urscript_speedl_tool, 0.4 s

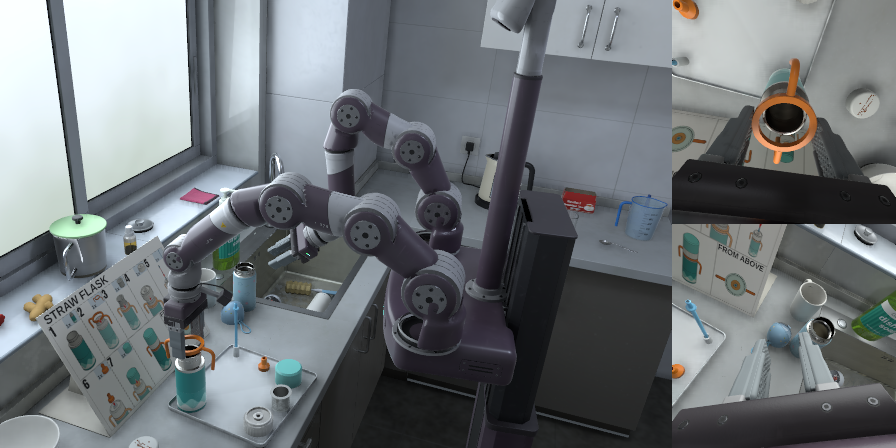R -114 765 1407, -77 62 16, -14 -41 90, 34. L -274 821 1096, 1 100 0, -33 1 -94, 65. Base. Camera 995, 3 42 91, 100 -6 0

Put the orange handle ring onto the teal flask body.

speedl(in_tool([0.000, 0.000, 0.000, 0.00, 0.00, 0.00]), a=5) # right
rq_move(164) # right
speedl(in_tool([0.000, 0.001, 0.021, 0.00, 0.00, 0.00]), a=5) # left
rq_move(106) # left
set_base([0.000, 0.000, 0.000])
